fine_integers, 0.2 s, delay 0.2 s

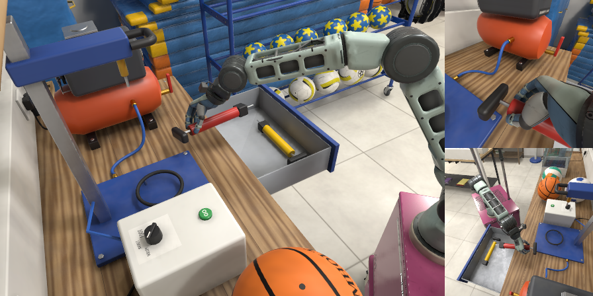R 1050 -20 978, 17 56 -81, 82 -54 -20, 27, tips 13 18 105, 17 58 105, 3 58 105, -11 56 102, -24 57 92. Camera 671 673 1576, 29 -69 -66, -94 -32 -8
105032,-1995,97829,-23510,-11757,-5865,2748,1316,1824,10463,1688,5832,10532,318,5832,10509,-1113,5638,10238,-2356,5660,9189

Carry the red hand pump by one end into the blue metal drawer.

100861,-5855,97131,-21295,-15173,-5261,1303,1289,4827,9363,1670,4172,10030,403,4962,10220,-1055,5154,10081,-2191,5564,9147
